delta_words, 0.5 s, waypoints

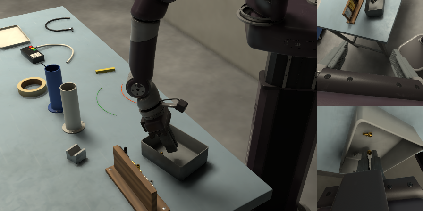R 43 791 908, 40 91 -7, 14 1 99, 9. L 408 557 699, -70 67 25, 64 42 64, 94. Camera 839, 0 58 81, 100 -1 0

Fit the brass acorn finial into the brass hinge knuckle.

R left 16 up 36 near 3 tipaway 1 ccw 7 tipleft 23 close 9 L right 0 tipaway 0
